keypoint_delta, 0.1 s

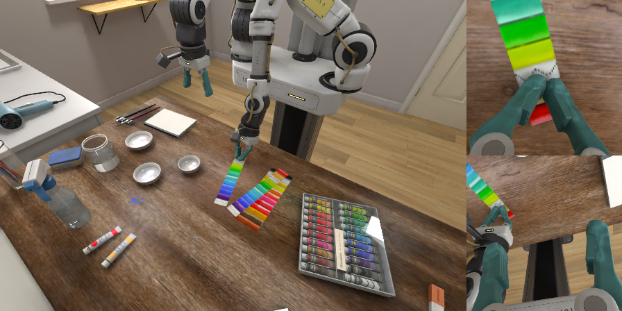R -103 307 599, 0 100 0, -79 0 62, 72. L 21 537 551, -26 94 -24, -67 0 74, 0. Camera 552, 0 70 72, 100 0 0

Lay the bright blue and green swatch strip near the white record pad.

R500500500500500500500500500 L494502488500499502499499502
